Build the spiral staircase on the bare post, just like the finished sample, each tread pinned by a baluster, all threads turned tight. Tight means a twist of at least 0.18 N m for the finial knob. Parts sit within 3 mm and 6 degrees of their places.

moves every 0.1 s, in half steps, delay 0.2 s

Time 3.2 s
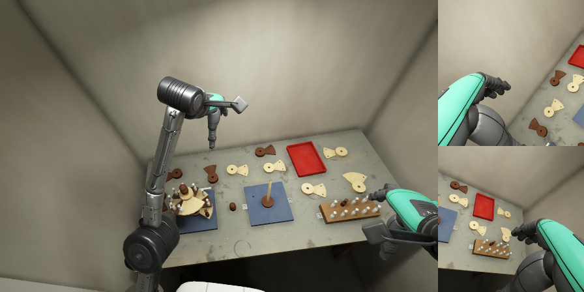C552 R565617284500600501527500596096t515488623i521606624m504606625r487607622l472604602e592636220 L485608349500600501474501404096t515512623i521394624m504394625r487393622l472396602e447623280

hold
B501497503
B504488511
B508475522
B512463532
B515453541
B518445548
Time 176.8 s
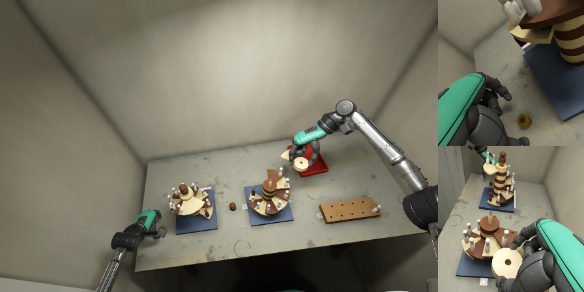C552 R552665354492590458402500520027t515518624i515575625m506545563r490543556l478542551e615643300 L413711317505600500511500401042t516492624i515415625m506456574r490460566l478461559e409643210

R413476452502484502500
R422484455502486502500t502523495i503478495
R441494466500490500500
R466508480
R485516490500498502500
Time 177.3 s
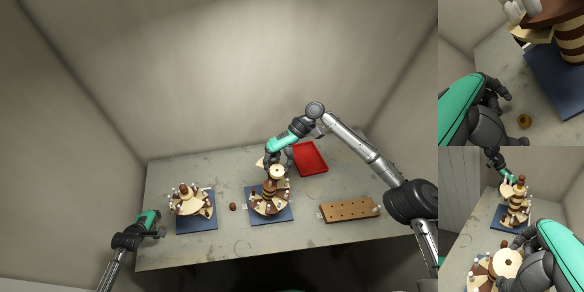C552 R526658342498591458400500504027t515518624i514575625m506545563r490543556l478542551e603640303 L413710317506600500511500401042t516492624i515415625m506456574r490460566l478461559e409643210

R496514498
Rt502522495i504479495
R502502500
hold
Rt502523495i503477495
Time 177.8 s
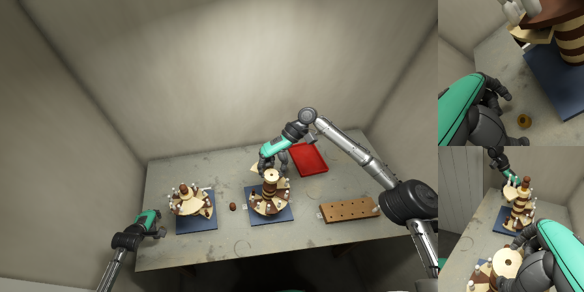C552 R523660341499591458400500503027t515518624i515575625m506545563r490543556l478542551e601642303 L413710317505600500511500401042t516492624i515415625m506456574r490460566l478461559e409643210

hold
Rt502524494i502476494
hold
R500504500500502498500
R498512500504504496500
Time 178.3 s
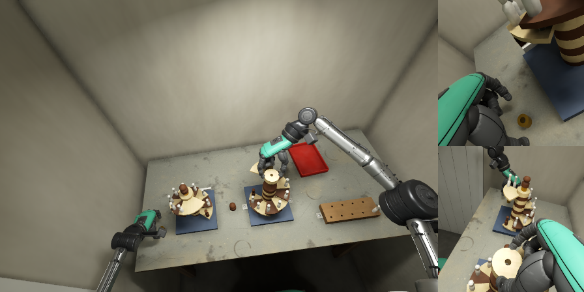C552 R523660341499591458400500503027t515518624i515575625m506545563r490543556l478542551e601642303 L413710317506600500511500401042t516492624i515415625m506456574r490460566l478461559e409643210

R498520498504504496500t502523495i503478495
R498522498
R500524500502502500500t502522495i503479495
R500524500
R500526500
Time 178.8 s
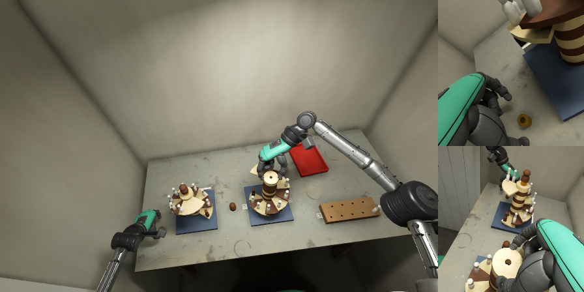C552 R523665340500592460400502505027t515518624i515575625m506545563r490543556l478542551e603643303 L413710317506600500511500401042t516492624i515415625m506456574r490460566l478461559e409643210

R500526500e504506498
R500528500
R500524500
R500520500
R500512500
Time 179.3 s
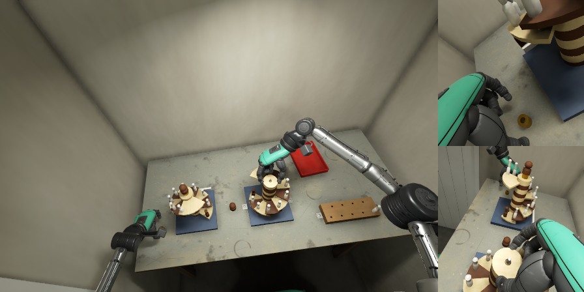C552 R523672341499592460400501506027t515518624i515575625m506545563r490543556l478542551e604646302 L413710317506600500511500401042t516492624i515415625m506456574r490460566l478461559e409643211

hold
hold
R500502500t501517497i502484497
R500502500500502500500t500506499i500494499
Rt500499500i500501500
Rt500499500i500501500
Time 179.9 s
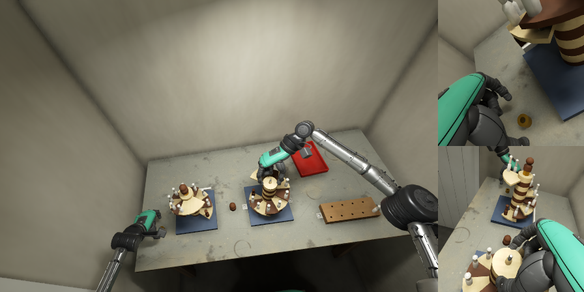C552 R523674341499592460400501506028t515518624i515576625m506545563r490543556l478542551e605647302 L413710317506600500511500401042t516492624i515415625m506456574r490460566l478461559e409643211

Rt500498500i500502500
Rt500498500i500502500
Rt500494500i500506500m500499502r500499501l500499501
R500496500t500492500i500507500m500499505r500499502l500500503
R500474500t500494500m500499506r500498506l500499504
R504450498m500500506r500499504l501498506
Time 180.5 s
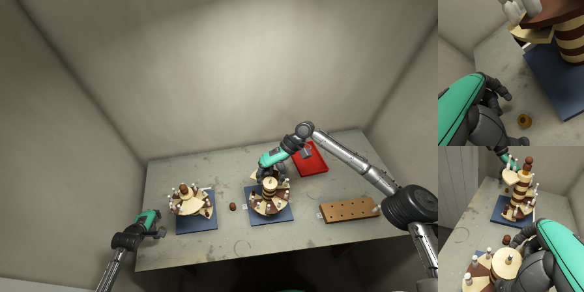C552 R523674341499592460400501506034t515514624i515580625m506545563r490543556l478542551e605648302 L413711317506600500511500401042t516492624i515415625m506456574r490460566l478461559e409643211

R525436495502506500500m500500506r500497504
R553436492504516498500m500500505r500498503l500499502
R584460487508526499500r500499503l500500502e602486469
R605488481510534499500m500500502r500500502e626498449
R613512478510538497500r500500502e628506433
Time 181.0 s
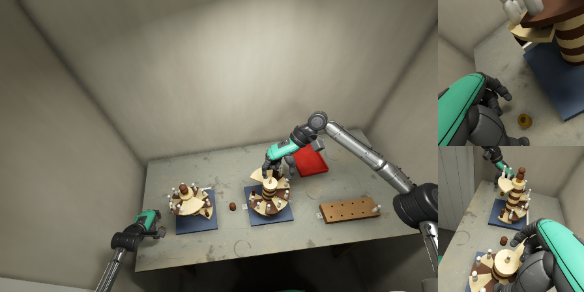C552 R528663340497592462401502512042t515508624i515585625m506544572r490539562l478539558e611643301 L412711317506600500511500401042t516492624i515415625m506456574r490460566l478461559e409643211

R611520478511536495500r500500502l501500501e617506422
R609530477511536495500r500501501
R607536479509536495500t500501500r500501501
R605542479509534495500
R605546481509534493500
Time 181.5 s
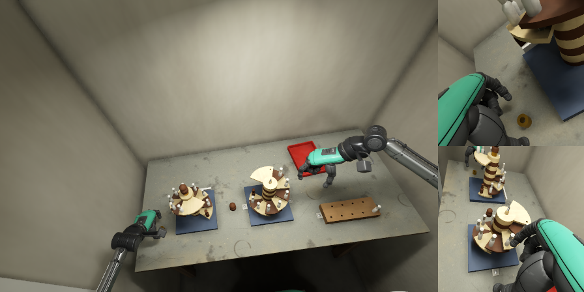C552 R559666335488596476412500547042t515508624i515585625m506544574r490540565l479539559e642644283 L413711317506600500511500401042t516492624i515415625m506456574r490460566l478461559e409643210

R603548481509534493500
R601550481507532493500
R599554480507532491500
R598554482507534491500
R596554482507534491500
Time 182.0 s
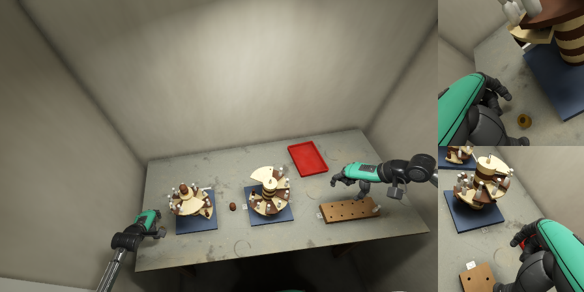C552 R587679330487598487430500572041t515508624i515585625m506544574r490540566l479539559e660643256 L413710317506600500511500401042t516492624i515415625m506456574r490460566l478461559e409643210

R597554480505532490500
R590550482505530490500e506480428
R582544485505528492500
R559532490503520494500
R539522492501512494500
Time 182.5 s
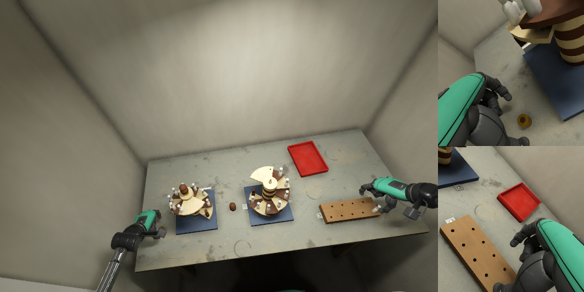C552 R612693326492600496455500589041t515508624i515585625m506544574r490540566l479539559e665636233 L413711317506600500511500401042t516492624i515415625m506456574r490460566l478461559e409643210

R523514496500508496500
R512506499
R504502500
hold
hold
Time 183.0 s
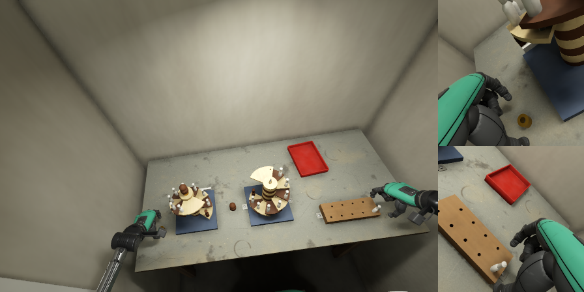C552 R620698325495600498463500593041t515508624i515585625m506544574r490540566l479539559e664634227 L413710317506600500511500401042t516492624i515415625m506456574r490460566l478461559e409643210

hold
R500500500t500505500i500494500
R500502500t500511500i500488500
Rt500512500i500488500
R500502500t500510500i500488500
R500504500t500509500i500495500
Rt500508500i500495500
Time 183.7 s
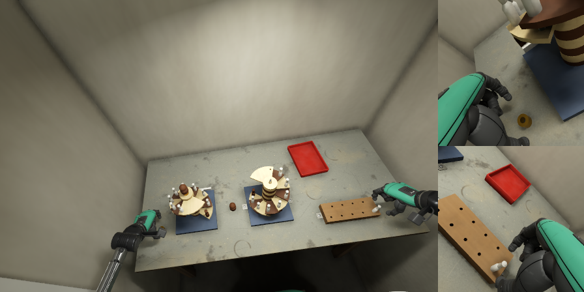C552 R620698325495600498463500593025t515519624i515574625m506544574r490540566l479539559e664634228 L413710317506600500511500401042t516492624i515415625m506456574r490460566l478461559e409643210

R500502500t500502500i500496500
R500502500t500503500
R500504500t500505499i500493499m500500499
R500504500t500501500i500499500m500499500
R500510500t500504499i500495499
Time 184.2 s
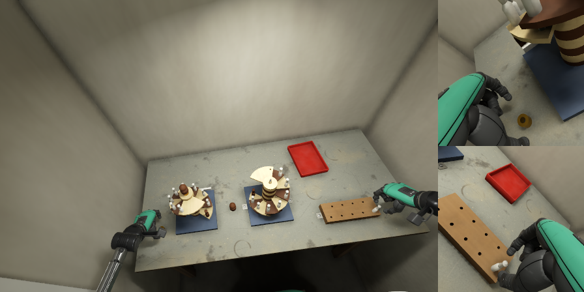C552 R620699325495600498463500593015t515526624i515567625m507544574r490540566l479539559e664634228 L413710317506600500511500401042t516492624i515415625m506456574r490460566l478461559e409643210

R500520500t500499500i500502500m500500501
R498530500
R498534500
R500528502
R500520500
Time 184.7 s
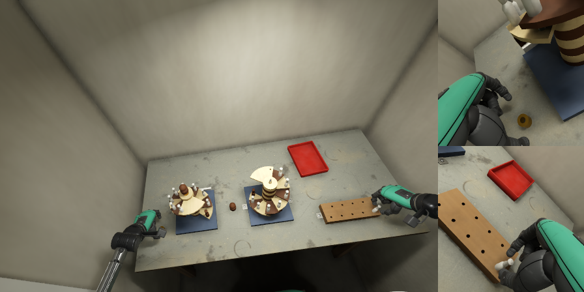C552 R620703325495600498463500593010t515529624i515564625m507543574r490540566l479539559e665634229 L413710317506600500511500401042t516492624i515415625m506456574r490460566l478461559e409643210

R500512500
R500506500
hold
hold
hold
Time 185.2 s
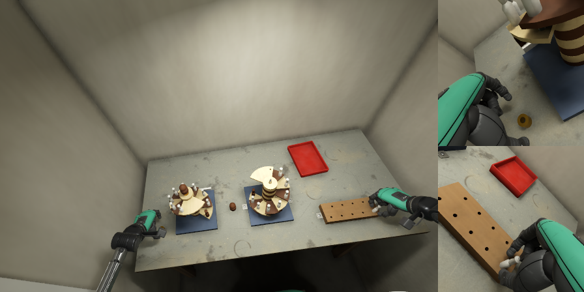C552 R620708325495600498463500593012t515528624i515565625m507544575r490540566l479539559e665635230 L413710317506600500511500401042t516492624i515415625m506456574r490460566l478461559e409643210

Rt500504500i500497500
hold
Ri500497500
Rt500503500i500497500
Rt500503500i500497500
Ri500496500
Rt500503500i500496500
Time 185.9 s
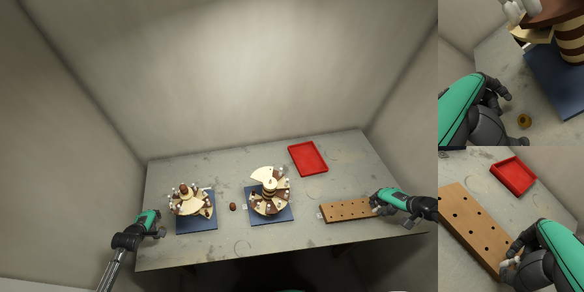C552 R620708325495600498463500593006t515532624i516562625m507544575r490540566l479539559e665635230 L413710317506600500511500401042t516492624i515415625m506456574r490460566l478461559e409643210

Rt500503500i501496500
Rt500499500i500499500
Rt500504499i501496499m500500499r500500499
Rt501508497i501492497m500500497r500500497l500500497
Rt501512496i502489496
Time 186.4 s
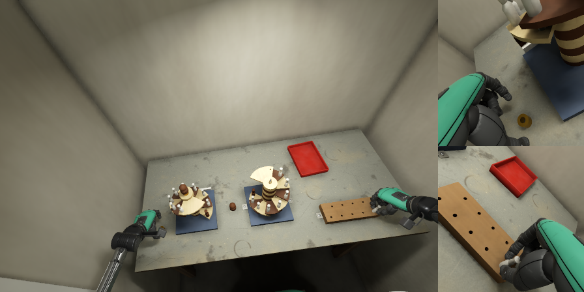C552 R620708325495600498463500593002t515534624i516558626m507544575r490540566l479539559e665635230 L413710317506600500511500401042t516492624i515415625m506456574r490460566l478461559e409643210

R500488500m500500497r500500497
R500464500t501511497i502489496m500500497r500500497l501500498
R498438502m500500497l501501498
R494418503m500500497r500500497l501501498
R477412512m500500497r500500497l500500498
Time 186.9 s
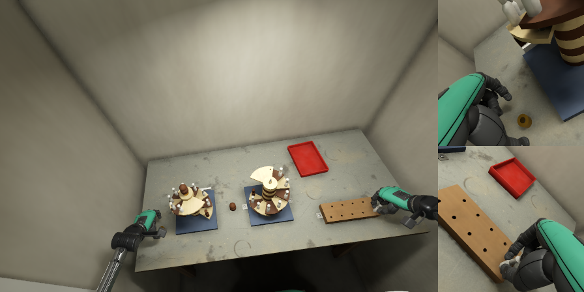C552 R620705325495600498463500593000t515536623i517557625m507544571r490540562l479539556e665635230 L413711317505600500511500401042t516492624i515415625m506456574r490460566l478461559e409643210

R453420527
R429438541t501512496i501488496m500500497r500501498l500500498
R414456549m500500497l500501498
R406468552t501508497i501492497m500500497r499501498
R404470552m500501497r499501499
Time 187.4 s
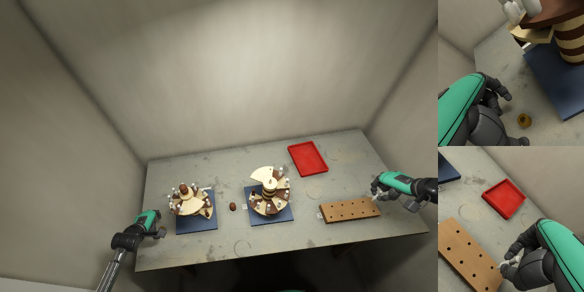C552 R611684330495600498463500593000t515536624i516557625m507544567r491540558l479540553e665636236 L413710317505600500511500401042t516492624i515415625m506456574r490460566l478461559e409643210

R404470552t501508498r499501499l500501499e464526609
R404470550500502498500e454516608
R404470550
R404472548t502510497i502491497r500502499
R403472544i502490497
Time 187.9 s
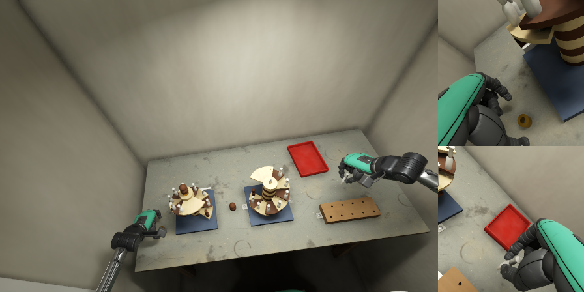C552 R585676344496600497463501593000t515536624i516557625m507545563r490541557l478542551e657644264 L413710317505600500511500401042t516492624i515415625m506456574r490460566l478461559e409643210

R399472539
R398470533t501511496i501488496
R397470527t501509497i501491497
R394470517t501511496i501489496e420480556
R393472505t501506498i501493498e420476548
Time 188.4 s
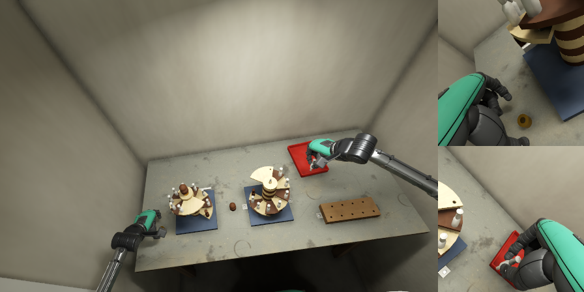C552 R559668355497600497464502593000t516536624i516557625m507545563r490543556l478542551e638645287 L413710317505600500511500401042t516492624i515415625m506456574r490460566l478461559e409643210

R398472497t501508498i501492497e421478540
R406478494e424482532
R426486494i502490497
R456504495t501509497
R482516498
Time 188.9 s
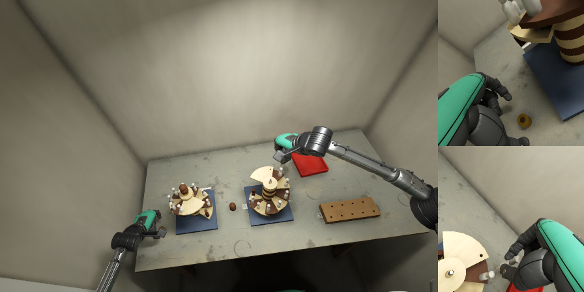C552 R532661356497600497464502593000t516536624i516557625m507545563r490543556l478542551e616640300 L413710317505600500511500401042t516492624i515415625m506456574r490460566l478461559e409643210

R496514500
R502508500
hold
R500500498
hold
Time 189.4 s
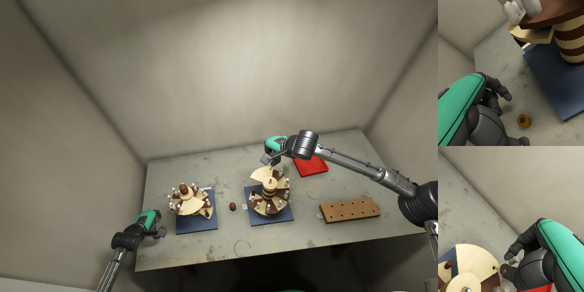C552 R526663356497600497464501593000t516536624i517557626m507545563r490543556l478542551e612640301 L413710317505600500511500401042t516492624i515415625m506456574r490460566l478461559e409643211

hold
hold
R500504502504500502500 L500500500t500494500i500506500
R498510500510500505500 L500502500t500489500i500512500
R496516498 L500504500t500488500i500512500
R498516498504500502500 Lt500490500i500505500
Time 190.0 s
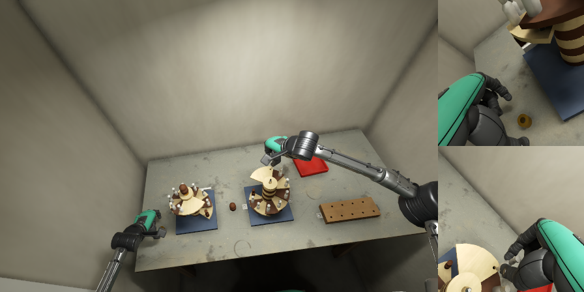C552 R526663356496600499464500593000t516536624i517557626m507545563r490543556l478542551e612641301 L413710317506600500511500401041t516491624i515416625m506456574r490460566l478461559e409643211

R500516500 L500502500t500498500i500504500
R500518500 L500504500t500499500
R498520500 L502516498t500501500i500502500
R500518500 L504526498t500495499i500506499m500500499r500500499
R500512500 L502528498t499500500i500501500m500501500r499500500
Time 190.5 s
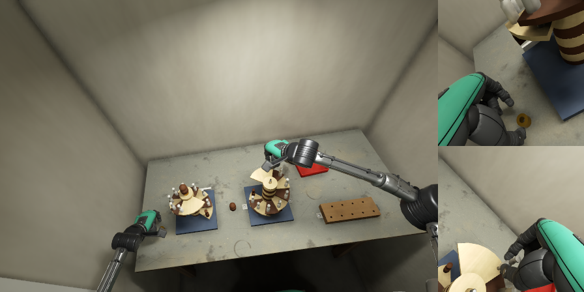C552 R525668356494600502464496593000t516536624i517557626m507545563r490543556l478542551e614644300 L413711317505600500511500401023t516480624i515427625m506456574r490460566l478461559e409643211

R500508500 L500524498t500495499i500506499m500500499r500500499
L500516500t500500501i500498501m500500501r500500501
L500508500
hold
hold
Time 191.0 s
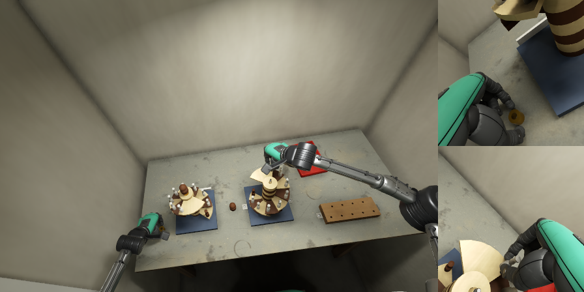C552 R525671356494600502464496593000t516536624i517557626m507545563r490543556l478542551e614645300 L413718317506600500511500401017t515476624i515432625m506457574r490460565l478461559e409643212

L502500500
hold
Rt502507498i501493497 Lt500496500i500504500
Rt500502499i500498499 Lt500490500i500510500
R500500500500502500500t500499500i500501500 Lt500497499i500505499
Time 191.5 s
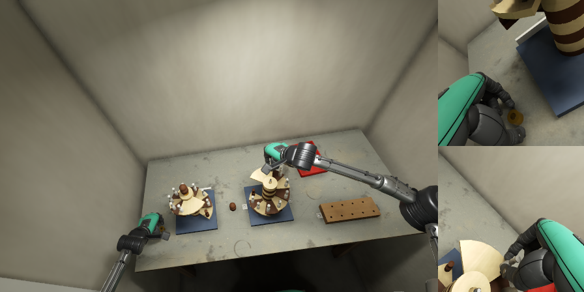C552 R525671356494600502464496593000t516536624i517557626m507545563r490543556l478542551e614645300 L413718317505600500511500401020t515478625i515429626m506456575r490460566l478461559e409643212

Ri500501500 Lt500492498i500508498m500500498r500500499
Rt500498500i500502500 Lt500496500i500505500m500500499r500500499
Rt500498500i500502500 Lt500497500i500503500r500499500
R500496500t500494500i499506500m500500502r500499501l500499501 Lt500499499i500502499
R500478500500498500500i499506500r500499502l500500503 Lt500493498i501507497m500500498r500500498l501500498
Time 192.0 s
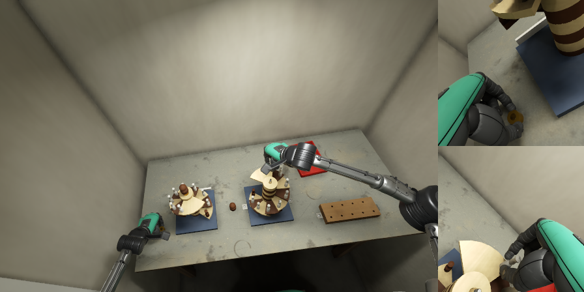C552 R525671356494600502464496593003t516534624i517559625m507545563r490543556l478542551e614645300 L413718317505600500511500401008t515470624i515437626m506456573r490460566l478461559e409643212

R500456500i499505500m500499507r500498506l500499503 L498496500t501488496i502512496m500500497r500500497
R502436500t499498500m500497506r500499504l501498506 L498476500l501499497
R510432497m499499507r500497504e498464502 L500450500t501487496i502512496m500500497r500500497
R543454489498504502500m499500505r500498504l500500503 L502426500m500500497r500500497l501500498
R579482480495508506500l500500502 L500412500i502513496m500500497l500500498
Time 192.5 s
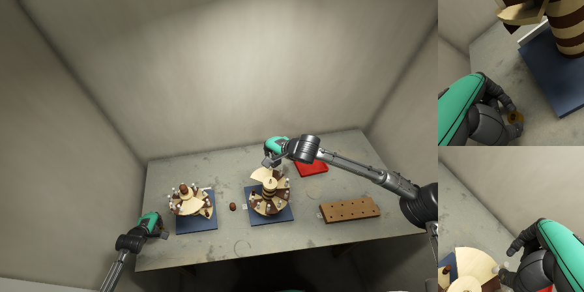C552 R525661356494600502464496593011t515529624i516566626m507543569r490541561l478540556e613642301 L413715317506600500511500401007t515469624i516439625m507456571r490460563l479460557e409643212

R599500476495510508500m500500502 L502406500m500500497r500500497l500500498
R605510475495510508500r500501501 L502406500e503502492
R603512473495510508500m500500501r500501501l501500501e589512443 L500408498m500500497r500499497l500499498e502504496
R601514473495510508500r500501501e585508435 L500408500500500500500
R600514472495510508500e580504428 L500404502m500500497r500499498l500499498
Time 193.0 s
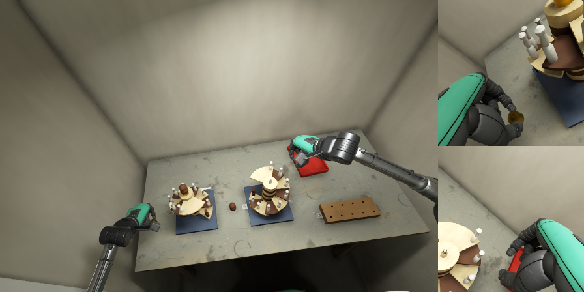C552 R547658350488599500471497596011t515528624i516566626m506543573r490539565l478539559e630642293 L413692317505600501511500401007t515469624i516439625m507456567r490460559l479460554e409643208

R601522473495510508500r500500501 L506408501
R599526474495510508500 L526406505m500499498r499499498
R597532476495510508500 L547408511
R593542476497510506500 L575426516
R587548477497508506500 L594448520
